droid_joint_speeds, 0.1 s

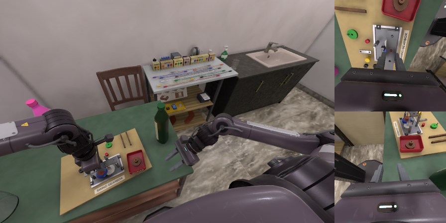R joints -2 70 -24 123 -52 12 30, 320 -131 92, 1 76 -64, 100 -1 0, 40. L joints 104 36 -119 111 -66 3 77, 427 148 106, 0 0 -100, -100 -8 0, 25. Torso joints 703. Base. Camera 127 -32 664, 62 -27 -73, -40 -92 0

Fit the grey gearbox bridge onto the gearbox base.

[-0.01, 0.00, 0.00, 0.01, 0.00, 0.00, 0.00, 0.64, -0.07, -0.01, -0.03, -0.03, 0.05, -0.07, -0.02, 0.84, 0.000, 0.000, 0.000, 0.00]
